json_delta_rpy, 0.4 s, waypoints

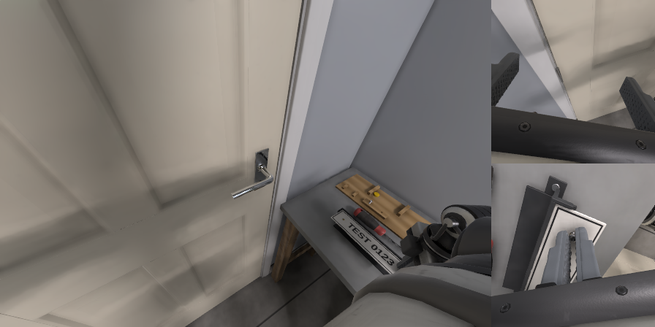R 93 -458 877, -1 0 -100, -65 76 1, 8. L 222 445 1326, 83 -15 -54, -34 -90 -28, 110. Base. Head -26 41. Camera 116 -37 1366, 68 -33 -66, -44 -90 0

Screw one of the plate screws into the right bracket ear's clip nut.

{"right": {"position": {"x": 0.5, "y": 0.9, "z": 0.1}, "rotation": {"roll": -0.2, "pitch": -0.2, "yaw": -33.1}, "grip": 0.21}, "left": {"position": {"x": 0.1, "y": 0.3, "z": -0.1}}, "head": {"pan": 0.1, "tilt": 0.0}}
